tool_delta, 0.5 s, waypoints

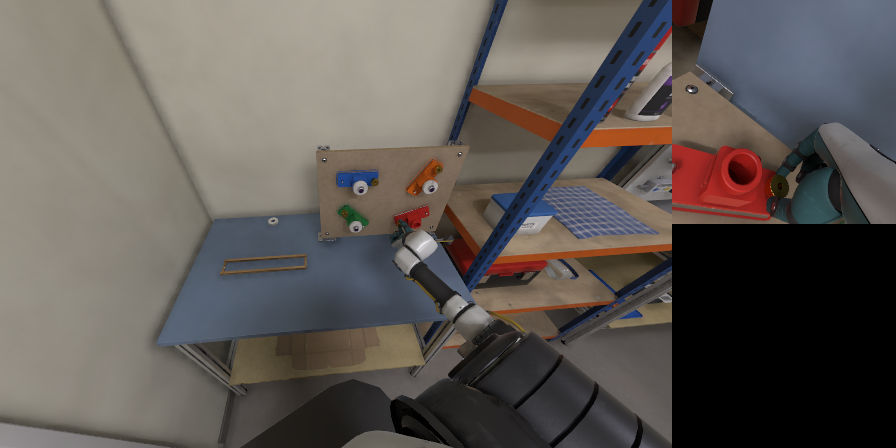R 254 598 647, -9 0 100, 4 100 0, 11, tips 13 28 126, 16 63 126, 7 45 75, -9 41 66, -21 39 59. Base. Head -30 42. Camera 1544, 0 67 74, 100 0 0

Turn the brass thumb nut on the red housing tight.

R500500499500500499503t489500500i512501499m500500500r500500500l500500499 B500500500
